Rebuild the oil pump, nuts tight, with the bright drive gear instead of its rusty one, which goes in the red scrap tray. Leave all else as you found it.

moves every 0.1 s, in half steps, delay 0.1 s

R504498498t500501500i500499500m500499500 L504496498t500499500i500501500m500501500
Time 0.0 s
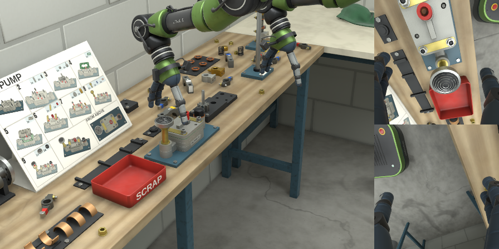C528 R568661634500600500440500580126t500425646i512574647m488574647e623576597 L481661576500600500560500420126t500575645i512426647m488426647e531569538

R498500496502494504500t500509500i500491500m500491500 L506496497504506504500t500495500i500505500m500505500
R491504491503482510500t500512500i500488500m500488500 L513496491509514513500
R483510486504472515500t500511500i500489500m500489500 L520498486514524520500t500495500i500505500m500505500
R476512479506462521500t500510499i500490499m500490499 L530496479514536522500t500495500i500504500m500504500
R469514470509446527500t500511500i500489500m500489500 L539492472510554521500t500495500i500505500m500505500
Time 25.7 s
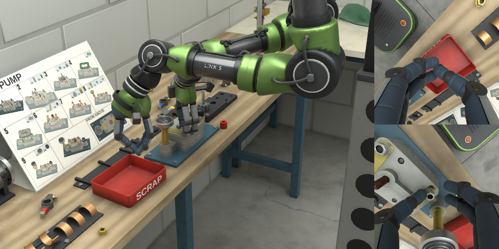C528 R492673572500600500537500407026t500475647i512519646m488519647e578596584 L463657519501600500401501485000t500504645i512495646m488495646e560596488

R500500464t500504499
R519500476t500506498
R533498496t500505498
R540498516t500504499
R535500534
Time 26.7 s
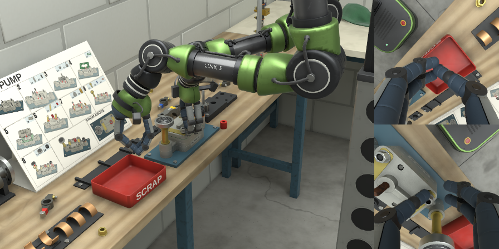C528 R494673573500600500537500407022t500479645i512519646m488519647e580597584 L464657519501600500401501485000t500504645i512495646m488495646e560596488

R465498474
R469496472
R482498480t500504499
R491498489t500504499
hold
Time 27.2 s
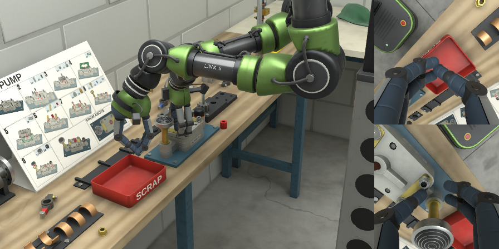C528 R488673569500600500537500407023t500479646i512519646m488519647e574595582 L463657519501600500401501485000t500504645i512495646m488495646e560596487

hold
hold
hold
R505490507m500499500
R507482513498502500500t500504499i500498499m500497499
R512482523496504500500t500501500i500501500m500499500
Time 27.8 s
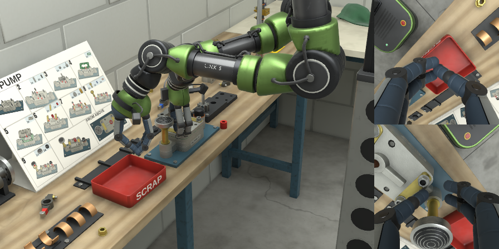C528 R488673569500600500537500407022t500480645i512519646m488519647e573595582 L463657519501600500401501485000t500504645i512495646m488495646e560596488

R513490530494506499500i500500501
R515502532494506497500i500500501
R515510530494506497500
R510514521
R507516511
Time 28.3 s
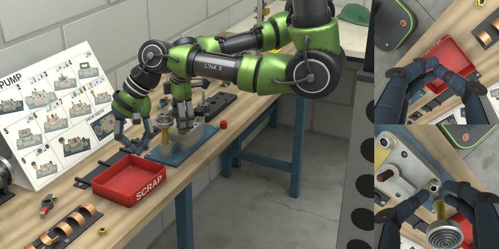C528 R490672575501600496534496406020t500481645i512518647m488518647e577596584 L464657519501600500401501485000t500504645i512495646m488495646e560596488

R504514504
hold
hold
Lt500497499i500503499m500503499
Lt500494497i500505498m500505498
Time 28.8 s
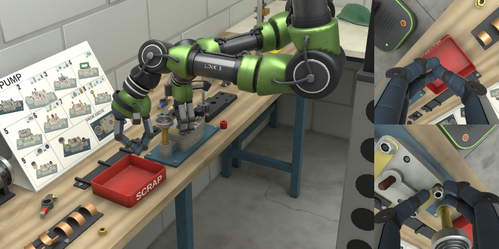C528 R491674576502600496533496406019t500482645i512518647m488518647e576596584 L464657519501600500401501485000t500502644i512496645m488496645e560596488

hold
Rt500503500i500495500m500496500 Lt500497498i500502499m500502499
Rt500504501i500494500m500495500 Lt500505502i500496502m500496502
Rm500495500 Li500495502m500495502
Rt500505500i500494500m500495500 Lt500506502
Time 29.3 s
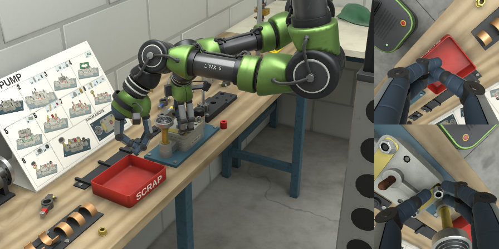C528 R491674576502600496533495406012t500485646i512513647m488514647e576596584 L463657519501600500401501485000t500499642i512498645m488498645e560596488

Rt500506500i500494500m500495500
Rt500506500i500494500m500495500 Lt500506501i500496501m500496501
Rt500505500i500494500m500495500
Rt500502499i500498499m500498499 Lt500506502i500496501m500496501
Rt500506497i500496498m500496498 Li500495502m500495502
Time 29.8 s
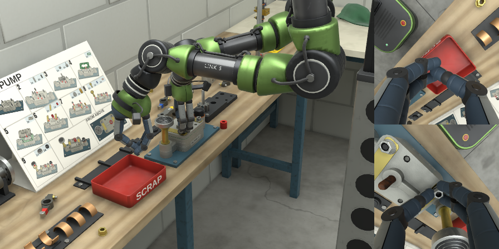C528 R491674576501600496533495406003t500489647i512508648m488510647e576596584 L464657519501600500401501485000t500500641i512498645m488498645e560596488

Rt500509495i500494496m500494497 Lt500506502
R502500500500496500500m500494497 Lt500507502
R502498498500476500500i500494497m500494497 Li500495502m500495502
R502498498500454500500 Li500494502m500494502
R502498498500438500500
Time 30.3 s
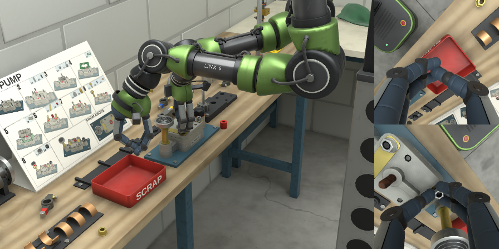C528 R490674576502600496542495409001t500490645i512507646m488509646e578596585 L463657519501600500401501485000t500500640i512497645m488497645e560596488

R502498498500432500500 Lt500507502
R500494498500442502500 Li500494502m500494502
R502492498500458502500
R502486498 Lt500500501i500501500m500501500
R502478500 Lt500494499i500505498m500505498
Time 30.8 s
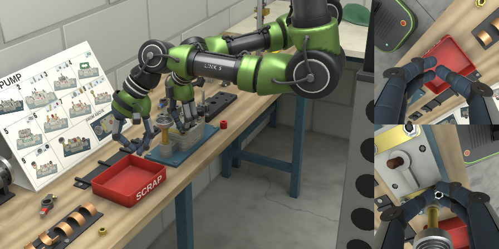C528 R490673576503600497570495428001t500490645i512507646m488509646e582597586 L463657519501600500401501485000t500507642i512492647m488492647e560596488

R502472500 Lt500504503i500502501m500502501
R502472500 Lt500504503i500501501m500501501
R502478500 Lt500503502
Lt500499501
Lt500501499i500502499m500502499
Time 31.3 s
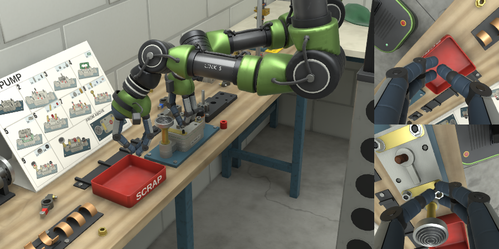C528 R490669575503600497571496430001t500490645i512507646m488509646e584598587 L463657519501600500401501485000t500509645i512494647m488494647e560596488

Lt500497498i500505498m500505498
Lt500494497i500508497m500508497
R502498500 Lt500493497i500507497m500507497
R504496502 Lt500494498
R514482516500504500500 Lt500500501i500501500m500501500
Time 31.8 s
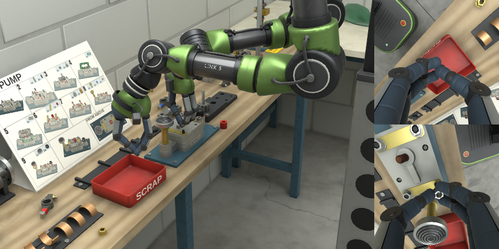C528 R490668576503600497571496430001t500490645i512507646m488509646e584598587 L463657519501600500401501485000t500506643i512498646m488498646e560596488

R528472535500508500500
R549474566500514500500
R568488594500520500500
R582508612500526500500 Lt500498499
R589522620500528500500
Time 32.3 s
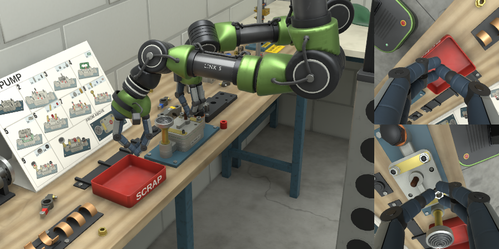C528 R499665588503600496565495424001t500490645i512507646m488509646e594599590 L463657519501600500401501485000t500507645i512497646m488497646e560596488

R591532621500528500500
R589538620502528500500
R590544618502528500500 Lt500499500
R588548616502528500500
R588552616502526500500
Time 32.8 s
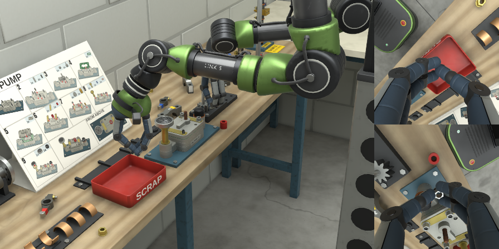C528 R516673611502600495549495413001t500490645i512507646m488509646e608598589 L464657519501600500401501485000t500507645i512497646m488497646e560596488

R586556614502526500500
R586558614502526498500
R581560607502526500500
R570558592502522500500
R555554570502516500500
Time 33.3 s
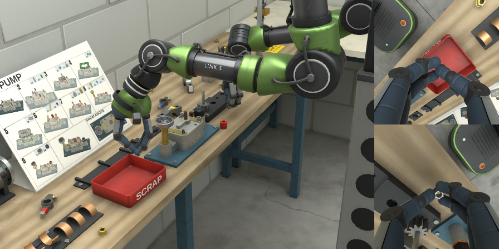C528 R532684633501600495533495406001t500490645i512507646m488509646e610598584 L464657519501600500401501485000t500507645i512497646m488497646e560596488

R535546544
R518538522
R507524507
hold
hold
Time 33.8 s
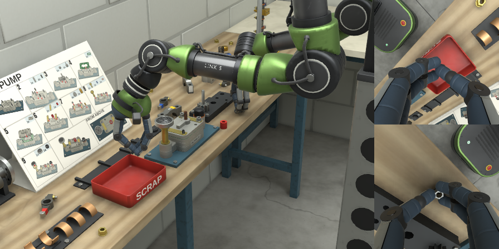C528 R536691639501600495530495405001t500490645i512507646m488509646e608598584 L464657519501600500401501485000t500507645i512497646m488497646e560596488

hold
hold
Rt500504499i500497499m500497499 L510490523500500498500t500501500i500499500m500499500
Rt500501500i500499500m500499500 L519482550500502496500t500509501i500490501m500490501
Rt500498500i500502500m500502500 L533478588501502492500t500518501i500480500m500480500
R500498500t500497500i500503500m500503500 L542480615501504490500t500520501i500477500m500477500
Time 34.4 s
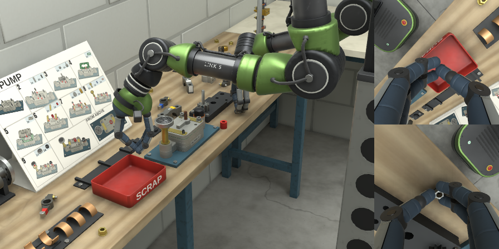C528 R536691638501600496530496405002t500490645i512508647m488510646e608598584 L465656523502600500401502485000t500511645i512493647m488493647e558597487

R500490500t500496500i500504500m500504500 L550484632501504488500
R500480500t500492500i500508500m500507500 L551488640501504488500
R502474500t500493500i500509500m500507500 L555494645504504486500
R502474500i500506500m500504500 L555498645504504486500i500499500m500499500
R502480500m500502500 L555500645504504486500
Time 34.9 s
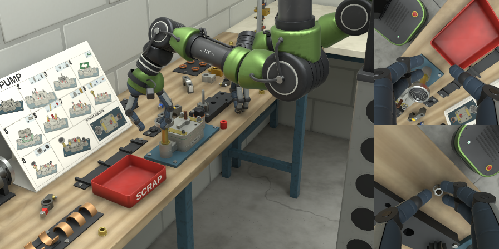C528 R536688638501600496530496405018t500482645i512517646m488517646e609598584 L474654549509600500401509488038t500528646i512473647m488473647e546598490

L555504645504504486500
L555508645502504486500
L555514645502504486500
L555520643502504486500
L555526641504504486500
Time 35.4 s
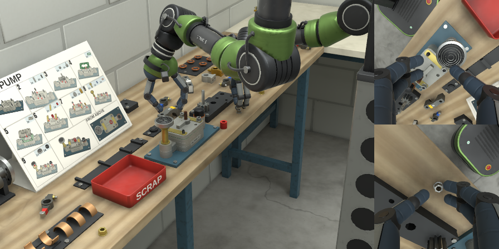C528 R536687639501600496530496405020t500481645i512518647m488518646e609598583 L484655577518598501402518490038t500528646i512473647m488473647e535598506

L552538634503504488500
L547550624503504488500
L536560594
L525560563
L515544532
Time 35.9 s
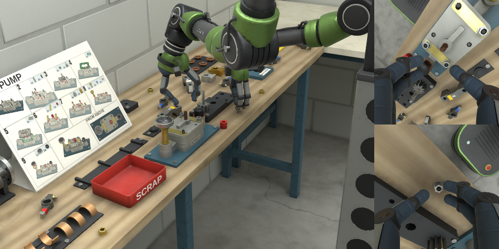C528 R536687639501600496530496405020t500481645i512518647m488518646e609598583 L493664601525597501403525493038t500528646i512473647m488473647e529594524

L507524513502500498500
hold
hold
hold
hold
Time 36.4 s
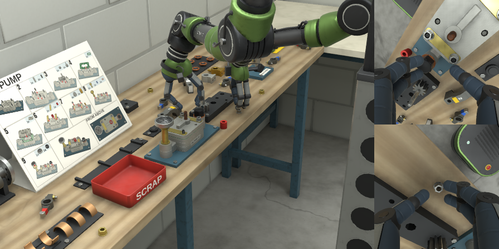C528 R536687639501600496530496405020t500481645i512518647m488518646e610598583 L495669604526597502404526493038t500528646i512473647m488473647e529593526

hold
hold
L500498496
R500498496
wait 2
L500500498
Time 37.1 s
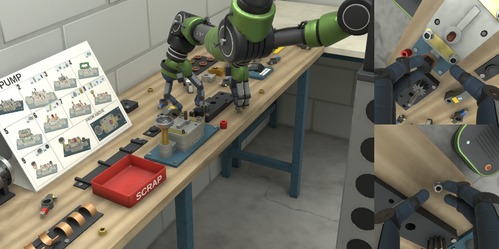C528 R536687639501600496530496405020t500481645i512518647m488518646e610598583 L495669604526597502404526493038t500528646i512473647m488473647e529593525

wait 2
L503502508
L504506515
L506514517
L503520508
L495518493
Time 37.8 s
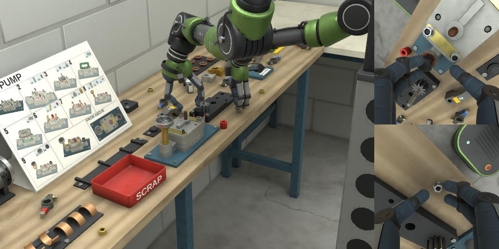C528 R536687638501600496530496405020t500481645i512518647m488518646e610598583 L495671606526597502404526493038t500528646i512473647m488473647e528592528

L488512477
L494506463
R500498498 L507502456
L521502456
L532504461
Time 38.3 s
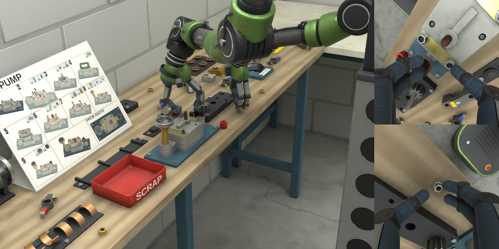C528 R536687639501600496530496405020t500481645i512518647m488518646e610598583 L494672602526597502404526493040t500530646i512473647m488473647e529593525

L536504480t500497499
L534502502t500495499
L517500526t500495499
L498500538
L478500540
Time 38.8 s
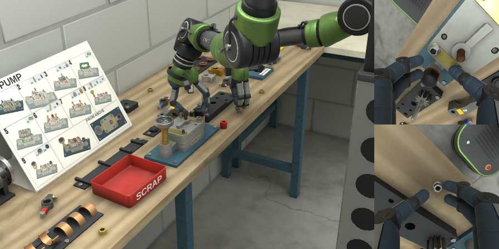C528 R536686638501600496530496405020t500481645i512518647m488518646e609598583 L499672601526597502404526493034t500524644i512473647m488473647e531594523

L466500533t500503501
L467500510t500506501
L471498491t500509502
L487498470t500509502
L505500456t500507501
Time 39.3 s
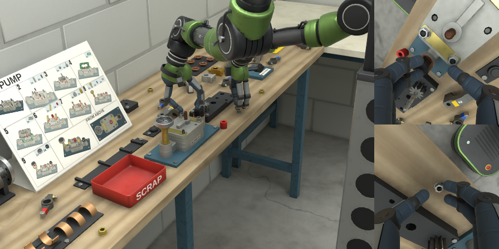C528 R535687639501600496530496405020t500481645i512518647m488518646e609598584 L494672604526597502404526493038t500528645i512473647m488473647e528593527

L521500456t500504501
L532500461
L536500484t500497500
L530498505t500496500
L513500526t500495499
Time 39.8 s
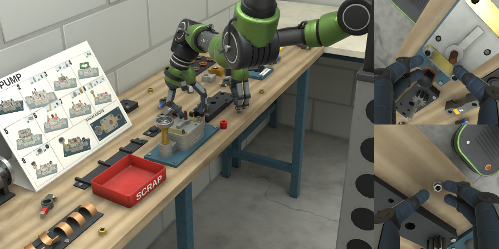C528 R536686638501600496530496405020t500481645i512518647m488518646e610598583 L498672598526597502404526493043t500533646i512473647m488473647e531595520

L496498540t500496499
L477498542t500498500
L466498538
L464500514t500506502
L470500495t500509502
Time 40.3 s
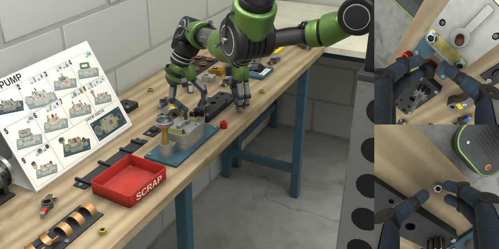C528 R536687639501600496530496405020t500481645i512518647m488518646e609598584 L497672605526596502404526493030t500520644i512473647m488473647e529593526

L485498470t500510502
L503500454t500510501
L521500454
L532500461
L534498484t500498500
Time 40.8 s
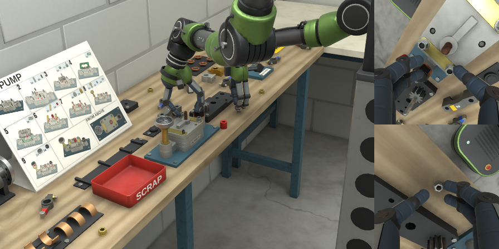C528 R535686638501600496530496405020t500481645i512518647m488518646e610598583 L496672599526597502404526493045t500535646i512473647m488473647e530595521

L530498505t500496500
L513500526t500495500
L496500540t500496499
L477498542t500497499
L466496538
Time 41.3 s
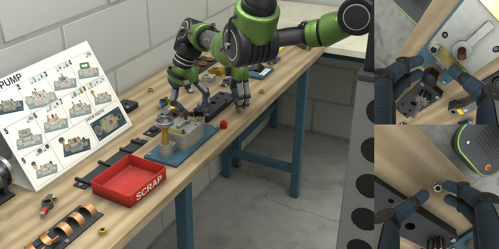C528 R536686638501600496530496405020t500481645i512518647m488518646e609598584 L498672602526597502404526493033t500523644i512473647m488473647e530594524

L464500516
L468500495t500509502
L483498470t500510503
L503500456t500509502
L521498454t500505501
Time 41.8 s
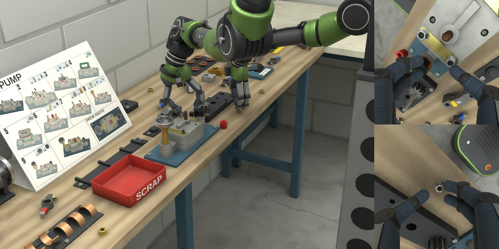C528 R535687639501600496530496405020t500481645i512518647m488518646e609598584 L494672603526597502404526493041t500531646i512473647m488473647e529593525

L534500462
L534498484t500498500
L529498507t500496500
L511500527t500496500
L496498540t500496499
